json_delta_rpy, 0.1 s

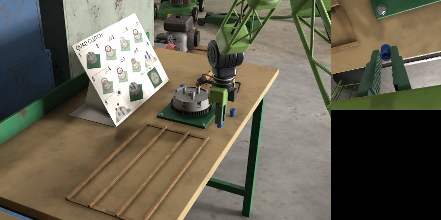R 847 -258 37, 0 0 -100, 46 -89 0, 17. Base. Camera -67 646 765, 71 -53 -47, -60 -80 1

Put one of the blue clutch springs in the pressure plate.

{"arm": {"position": {"x": 9.9, "y": 0.3, "z": 17.1}, "grip": 0.11}}
